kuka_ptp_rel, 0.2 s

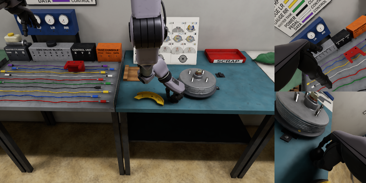R joints -26 4 64 -43 -54 130, 122 -403 19, 0 0 -100, -14 -99 0, 23, tips 15 20 124, 23 71 125, 5 45 62, -12 43 55, -28 40 50. L joints -28 20 129 9 -63 14, 335 328 300, 0 0 -100, -100 0 0, 96, tips 15 12 123, 26 -105 124, 5 -106 125, -16 -106 122, -40 -102 103. Torso joints 786. Base. Camera -588 -223 635, 78 1 -63, 1 -100 -1

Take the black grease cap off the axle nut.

R: PTP_REL {A1 0.04, A2 -0.02, A3 -0.22, A4 -0.10, A5 0.13, A6 0.15}
R: GRIP(7.8)
R: SET_thumb({thumb_x -1.2, thumb_y -7.2, thumb_z 3.1})
R: SET_index({index_x 1.0, index_y 6.9, index_z 3.5})
